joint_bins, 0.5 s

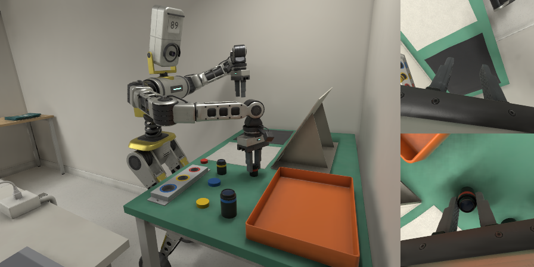R joints 78 37 -82 69 -99 88 -118, 550 -250 33, 0 0 -100, -50 -86 0, 29. L joints 113 39 -88 104 -69 101 -67, 400 140 251, 0 0 -100, -71 71 0, 45. Torso joints 350. Base. Camera 718 -999 366, -43 87 -25, 90 43 -7

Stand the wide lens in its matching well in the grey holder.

138 136 132 143 133 141 134 44 128 128 128 128 128 128 128 104 128 128 128 128
